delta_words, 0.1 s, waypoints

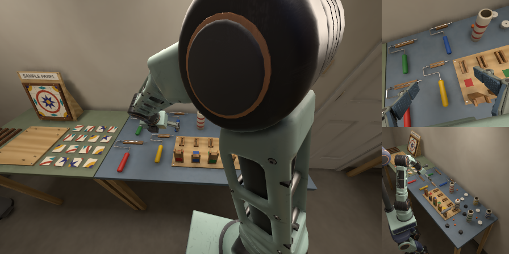R -143 480 459, 3 86 50, 100 0 -6, 138. Base. Camera 675, 0 72 70, 100 0 0

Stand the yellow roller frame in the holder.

R left 9 down 15 near 15 close 34 B500500500
